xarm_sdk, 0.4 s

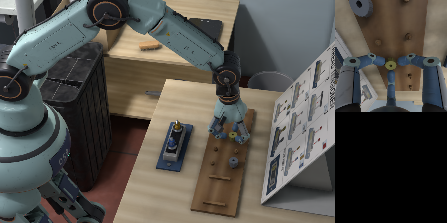R 583 92 26, 10 2 -99, -75 66 -6, 31, tips 0 -23 133, 21 12 133, -20 12 132. Base. Camera 718 -1069 1182, -20 71 -67, 97 24 -4
arm.set_servo_cartesian([582.7, 92.0, 25.5, -176.6, 4.6, -130.8])
arm.set_gripper_position(185)
arm.move_thumb(0.0, -23.3, 132.7)
arm.move_index(20.7, 11.9, 132.5)
arm.move_middle(-20.0, 11.6, 132.1)
base.move(0.0, 0.0, 0.0)

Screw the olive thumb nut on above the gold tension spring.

arm.set_servo_cartesian([583.9, 93.0, 17.5, -176.2, 4.9, -130.2])
arm.set_gripper_position(186)
arm.move_thumb(0.0, -23.4, 132.0)
arm.move_index(20.7, 12.4, 132.7)
arm.move_middle(-21.0, 11.2, 132.2)
base.move(-0.1, -0.2, 0.0)
